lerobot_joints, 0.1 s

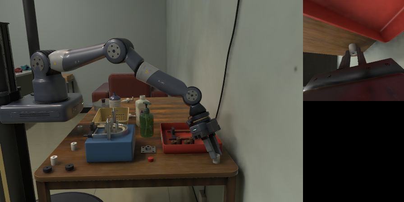R joints 20 87 29 -22 40 -138, 746 -312 31, 33 -38 -87, 75 66 0, 22. Torso joints 537. Base. Camera 505 -1097 414, 2 97 -23, 100 -2 -2
{"j1.pos": 20.4, "j2.pos": 86.9, "j3.pos": 28.6, "j4.pos": -21.7, "j5.pos": 39.7, "j6.pos": -137.7, "grip.pos": 20, "t1.pos": 537.0, "forward.pos": 0.0, "left.pos": 0.0, "turn_left.pos": 0.0}

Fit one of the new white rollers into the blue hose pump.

{"j1.pos": 20.4, "j2.pos": 85.1, "j3.pos": 29.8, "j4.pos": -21.5, "j5.pos": 40.1, "j6.pos": -137.9, "grip.pos": 0, "t1.pos": 537.1, "forward.pos": 0.1, "left.pos": 0.0, "turn_left.pos": 0.0}
